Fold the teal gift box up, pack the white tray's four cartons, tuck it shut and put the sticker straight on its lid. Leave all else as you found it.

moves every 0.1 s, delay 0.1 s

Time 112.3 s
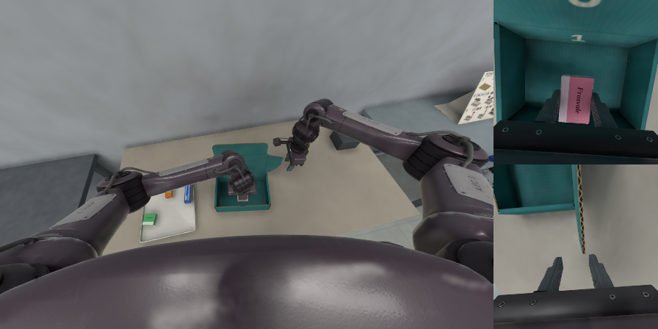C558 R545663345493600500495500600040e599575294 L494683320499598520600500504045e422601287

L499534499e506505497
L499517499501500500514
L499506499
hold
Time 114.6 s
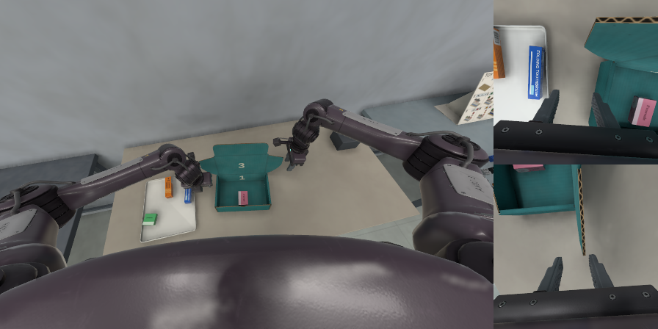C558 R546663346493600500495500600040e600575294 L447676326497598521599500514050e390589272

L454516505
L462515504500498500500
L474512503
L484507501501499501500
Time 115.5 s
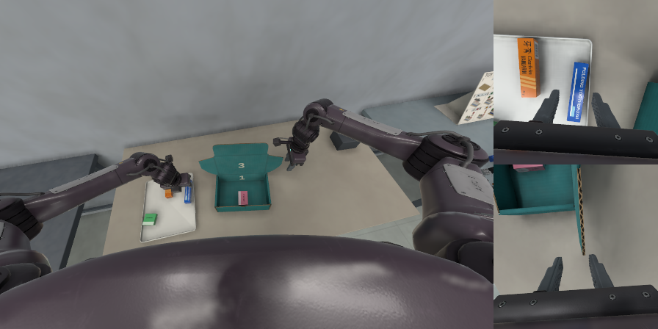C558 R546663346493600500495500600040e600575294 L425685329496598521598500517050e381585263

L501499499
L502499499
hold
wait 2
L501516497500502500500
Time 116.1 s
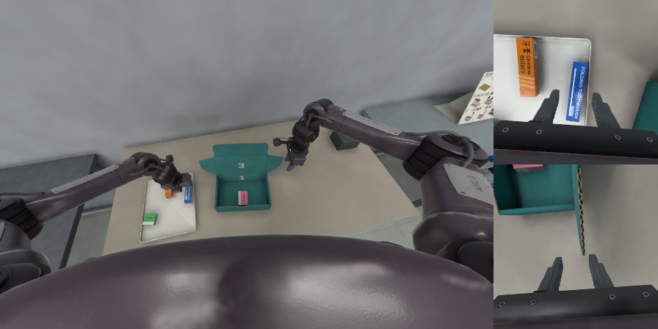C558 R546663346493600500495500600040e600575294 L425685329496598521598500517050e382585263

L502532495500504500486
L501530495500504500500
L500517498
L500507499500500500500
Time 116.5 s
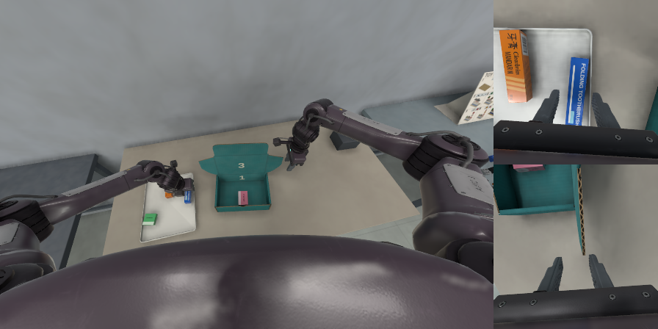C558 R546663346493600500495500600040e600575294 L426695328497598521599500513050e384588264

hold
L500499499
L500499499500500500488
hold
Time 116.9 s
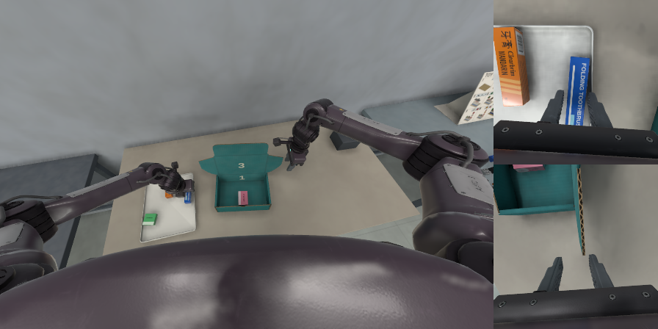C558 R546663346493600500495500600040e600575294 L426697328497598520599500513036e385589264

hold
hold
L501476499e494489501
L504453498e489481500
L516448496e493485503
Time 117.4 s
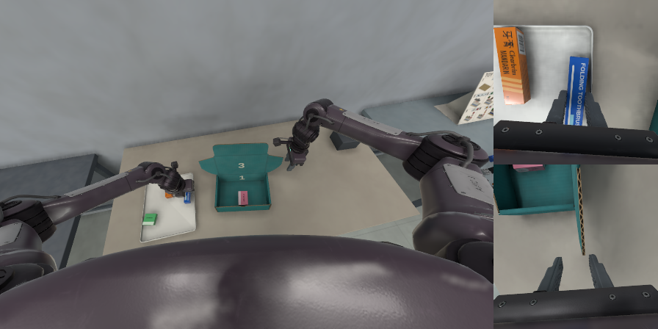C558 R546663345493600500495500600040e600575294 L426693328497598520599500513027e384587264

L532456492500501500500e502494510
L547469493
L557481495500502500500
L561491497
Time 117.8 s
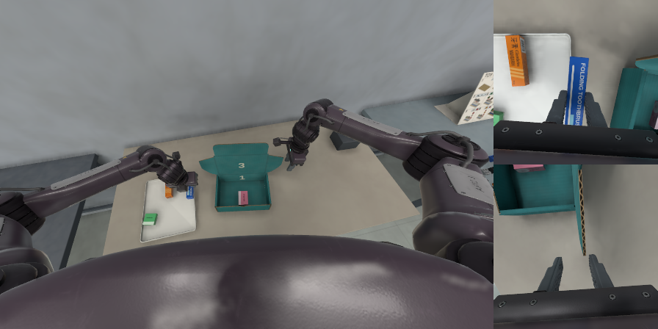C558 R546663346493600500495500600040e600575295 L438675326498598521599500512027e384584267

L560496500500502500500
L559499501e543516532
L559499500500502500500e547513531
L559499500e550511528
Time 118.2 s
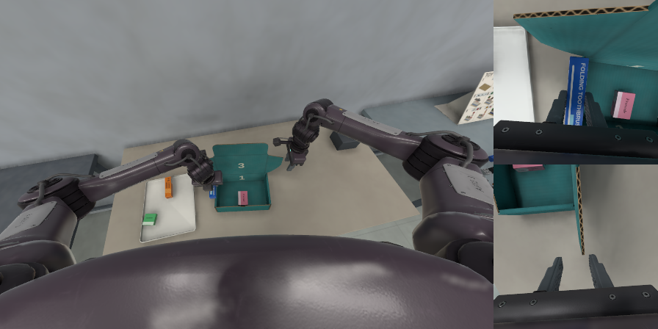C558 R546663345493600500495500600040e600575294 L464672326498598521600500509027e399592280

L558499500500502500500
L559499500
L557499501500502500500
L551499500
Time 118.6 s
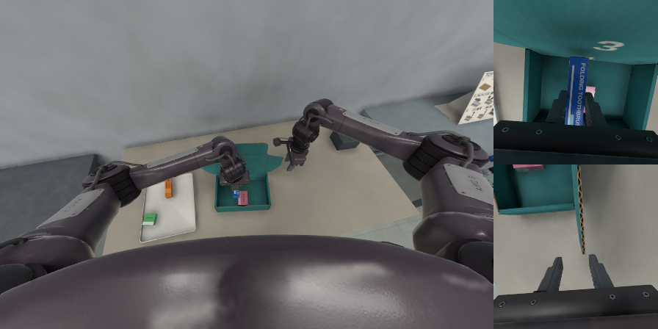C558 R546663345493600500495500600040e599575294 L490672327499598521600500507027e421597290

L543498500
L530499499
L518499499500501499500
L508499499
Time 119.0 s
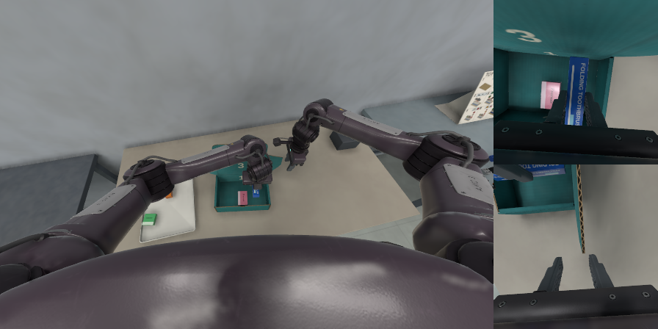C558 R545663345493600500495500600040e599575294 L509672327498598520600501505027e439597293

hold
hold
hold
hold
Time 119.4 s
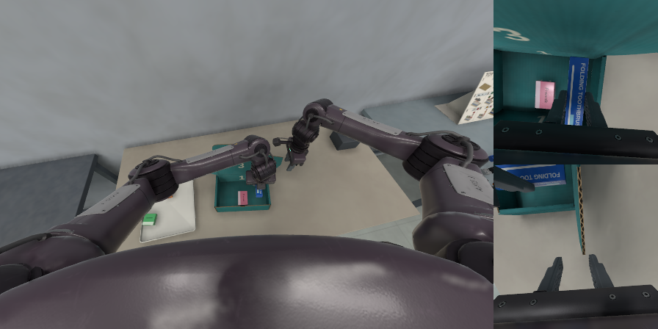C558 R545663345493600500495500600040e599575294 L512672327499598520600500504027e441597294

hold
L498499499
L497499498
hold
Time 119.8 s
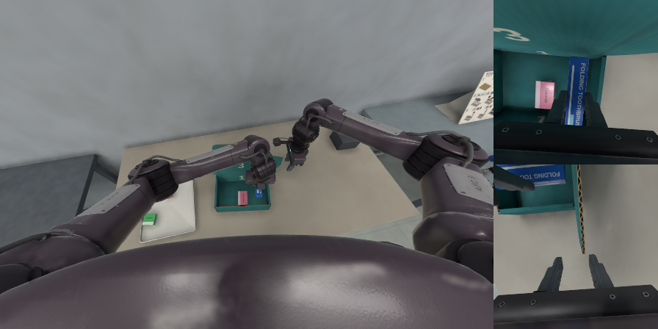C558 R545663345493600500495500600040e599575294 L511672327499598520600500504027e441597294

hold
hold
L499521499
L499543499e504507494
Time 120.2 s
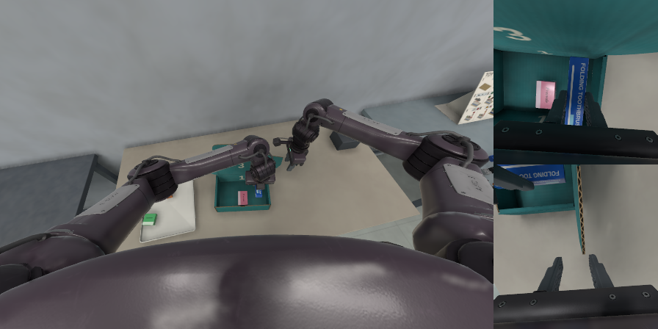C558 R545663345493600500495500600040e599575294 L512673327500598520600500504027e440597294

L499551498e506508493
L499547499501500500500e509509493
L499534499e508507495
L499517500501500500513
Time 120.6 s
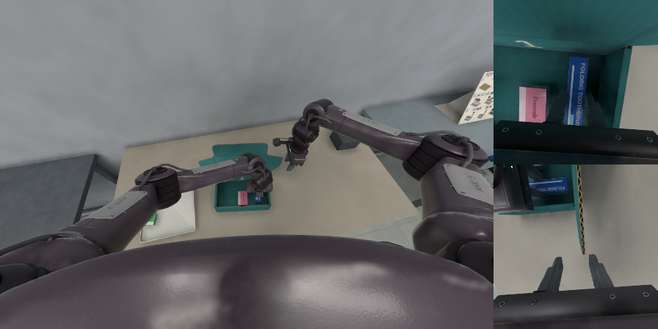C558 R545663345493600500495500600040e599575294 L511694327498598520600501505027e443601290

L499506499
hold
hold
hold
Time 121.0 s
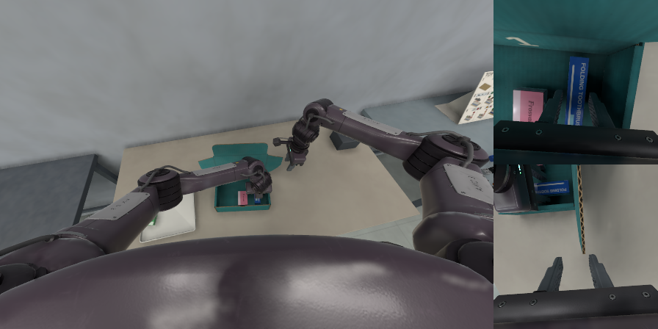C558 R545663345493600500495500600040e599575294 L511697327498598521600501505040e444602290

hold
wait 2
L500471498
L497445498500501499532
L483444496500506500500e475487509
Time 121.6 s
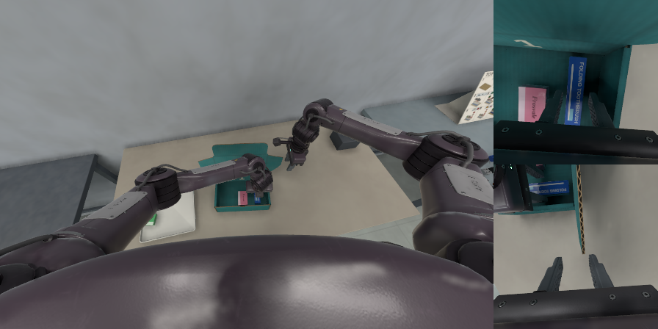C558 R545663345493600500495500600040e599575294 L512689327499598521600500504040e442601290

L466458491500511501500e462486506
L450477487500517500500
L439492484500521500500
L434499482500523500500
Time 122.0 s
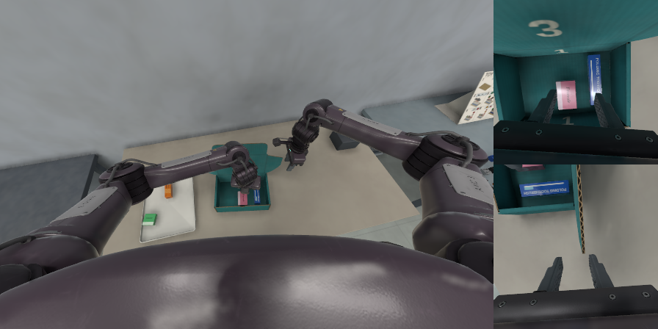C558 R545663345493600500495500600040e599575294 L495674323504598521599500484065e424597291

L435500481500524500500
L436500481499524501500
L437500482499523501500e445472466
L438501483500523500500e451469462
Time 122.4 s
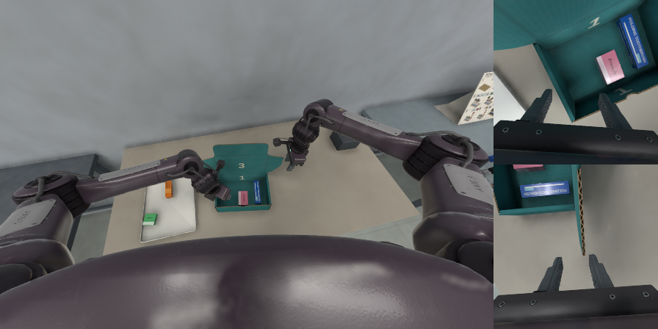C558 R546663345493600500495500600040e600575294 L468674315510598518587500451072e396589279

L439502484500523500500e459470460
L440504484500522500500
L441507483500521500500
L443509484500521500500
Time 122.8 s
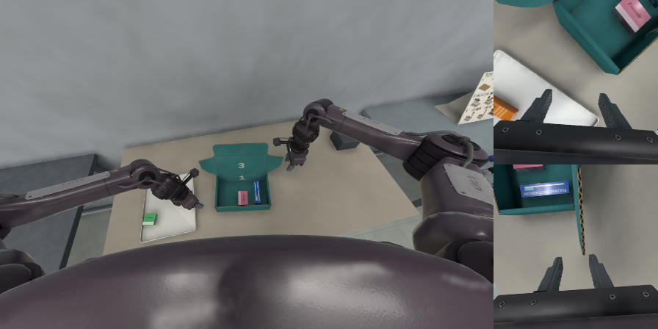C558 R546663346493600500495500600040e600575294 L441676309516598513566500425072e377576261

L445510485500521500500
L446510485500520500500
L446511485500520501500
L446511484501520501500
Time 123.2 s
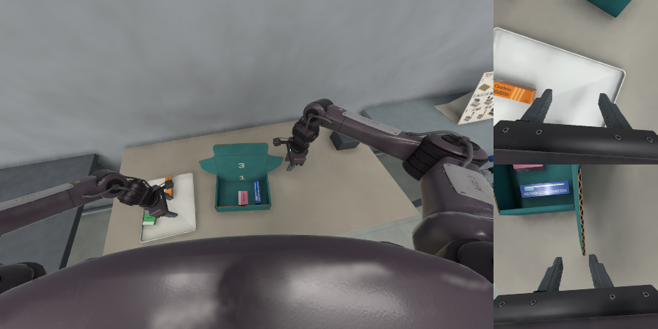C558 R546663346493600500495500600040e600575295 L417680302519598508540499408072e371568248

L448510485501520500500
L452508486500518500500
L460507488500515500500
L472505491500511501500
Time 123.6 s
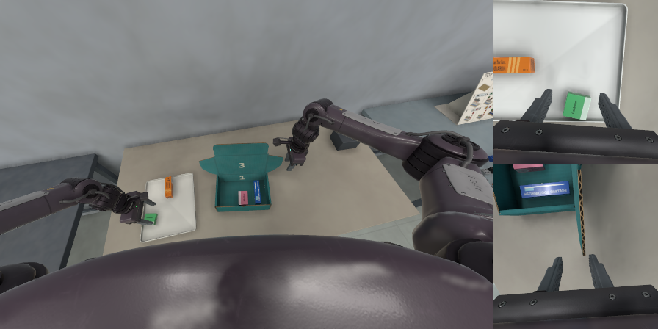C558 R546663346493600500495500600040e600575295 L395685297521598503513500401072e369564243

L483503494500507501500
L493501497
L499499499500501500500
hold
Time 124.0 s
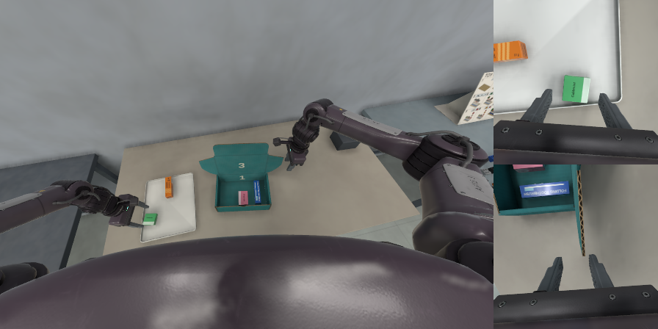C558 R546663346493600500495500600040e600575295 L388686295521598501504500400072e369564242

L501499500
L501502499
L502517498500502500500
L503530497500504500487
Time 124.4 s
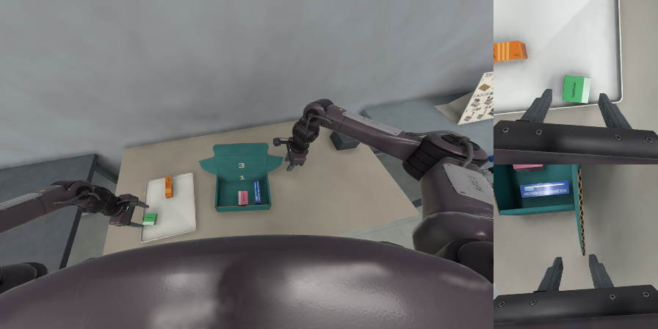C558 R546663346493600500495500600040e600575295 L388688295521598501503500400072e369564242

L502528497e506515517
L501517498
L501506500
L501501498
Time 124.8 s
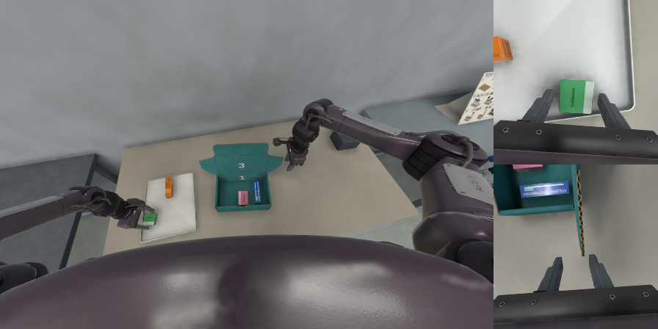C558 R546663346493600500495500600040e600575294 L388698294521598500500500400062e371570248

hold
L501499499500500501488
hold
hold
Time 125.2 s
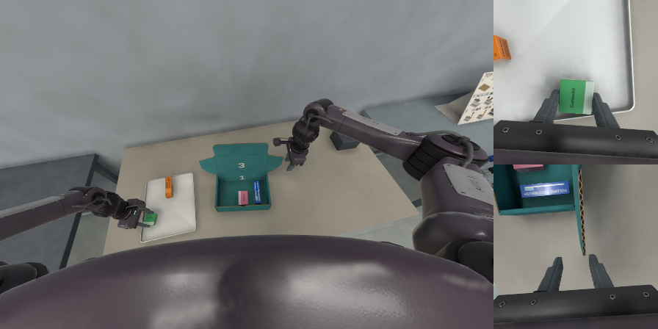C558 R546663346493600500495500600040e600575295 L388698294521598500500500400049e371570248

hold
hold
hold
L502499499
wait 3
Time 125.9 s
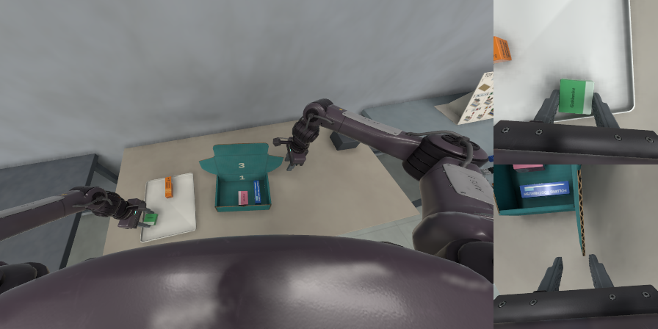C558 R546663346493600500495500600040e600575295 L388698294520598500500500400049e371570248

L503474500
L508451502500498500500
L524452509501489500500
L544466516500481500500
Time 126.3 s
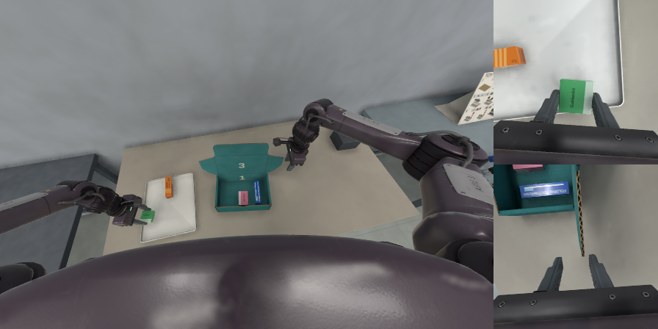C558 R546663346493600500495500600040e600575294 L391686295520598501504500400049e370565244

L557479522500476500500
L562488525500473500500
L564492525500472499500
L564492524500472499500
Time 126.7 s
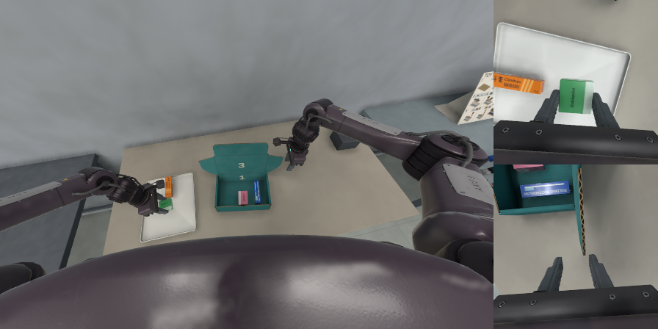C558 R546663346493600500495500600040e600575295 L415678305519598508540500408049e370565246

L563492523500472500500e517522539
L563492523500472500500e523523545
L562494523500473500500
L561496523500473500500
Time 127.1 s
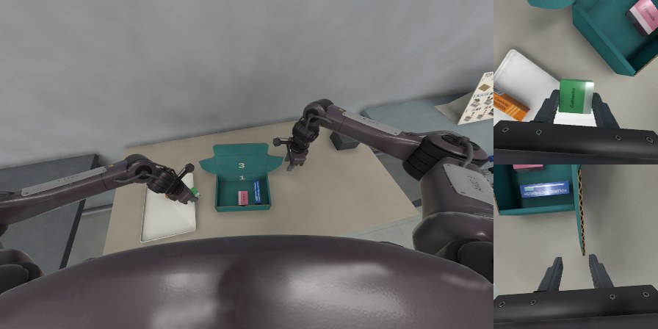C558 R546663346493600500495500600040e600575295 L443675316514598515574500432049e377575262

L560497523500473500500
L559498522500474500500
L559499522500474499500
L558499521500474499500e561517535
